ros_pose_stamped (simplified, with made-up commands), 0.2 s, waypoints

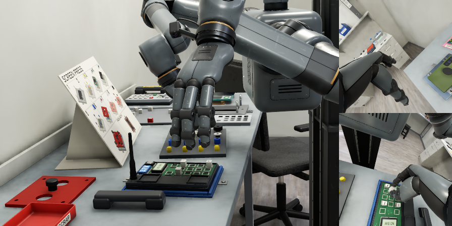R 284 131 117, 7 -18 -98, -84 51 -16, 0, tips 17 35 124, 25 59 126, 6 44 69, -13 41 61. L 283 597 248, -2 2 -100, -39 -92 -2, 96, tips 17 13 122, 29 -106 123, 6 -107 125, -18 -107 121. Base. Camera 297 1381 460, 4 -97 -23, -100 -2 -6
right_pose: {position: {x: 0.2842, y: 0.1312, z: 0.1168}, orientation: {x: 0.484, y: -0.870, z: 0.097, w: 0.012}}
right_gripper: {position: 0.0000}
right_thumb: {thumb_x: 0.0172, thumb_y: 0.0353, thumb_z: 0.1240}
right_index: {index_x: 0.0246, index_y: 0.0594, index_z: 0.1256}
right_middle: {middle_x: 0.0056, middle_y: 0.0436, middle_z: 0.0693}
right_ring: {ring_x: -0.0133, ring_y: 0.0415, ring_z: 0.0611}
left_pose: {position: {x: 0.2829, y: 0.5975, z: 0.2484}, orientation: {x: -0.980, y: 0.201, z: 0.010, w: 0.010}}
left_gripper: {position: 0.0960}
left_thumb: {thumb_x: 0.0169, thumb_y: 0.0126, thumb_z: 0.1220}
left_index: {index_x: 0.0291, index_y: -0.1060, index_z: 0.1235}
left_middle: {middle_x: 0.0056, middle_y: -0.1069, middle_z: 0.1246}
left_ring: {ring_x: -0.0180, ring_y: -0.1070, ring_z: 0.1210}
base: {forward: 0.0000, left: 0.0000, turn_left: 0.000}

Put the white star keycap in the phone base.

right_pose: {position: {x: 0.2690, y: 0.1800, z: 0.1020}, orientation: {x: 0.486, y: -0.868, z: 0.099, w: 0.006}}
right_thumb: {thumb_x: 0.0190, thumb_y: 0.0414, thumb_z: 0.1223}
right_index: {index_x: 0.0236, index_y: 0.0536, index_z: 0.1239}
right_middle: {middle_x: 0.0056, middle_y: 0.0436, middle_z: 0.0697}
right_ring: {ring_x: -0.0132, ring_y: 0.0410, ring_z: 0.0615}
left_pose: {position: {x: 0.2829, y: 0.5973, z: 0.2485}, orientation: {x: -0.980, y: 0.201, z: 0.010, w: 0.009}}
left_thumb: {thumb_x: 0.0168, thumb_y: 0.0126, thumb_z: 0.1220}
